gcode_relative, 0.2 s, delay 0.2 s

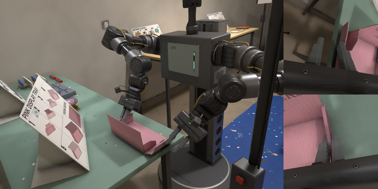R 577 0 25, 61 3 -80, 1 -100 -3, 6. L 572 307 50, 60 -37 -70, 2 -88 48, 29. Base. Camera 1030 733 533, -57 -72 -40, -75 65 -9

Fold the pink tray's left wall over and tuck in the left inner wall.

T1 G91 G1 X-0.4 Y0.1 Z-0.1 A-0.3 B0.0 C-0.2 S3.2
T2 G91 G1 X0.4 Y-28.7 Z-0.3 A3.4 B-0.1 C-0.2 S29.9
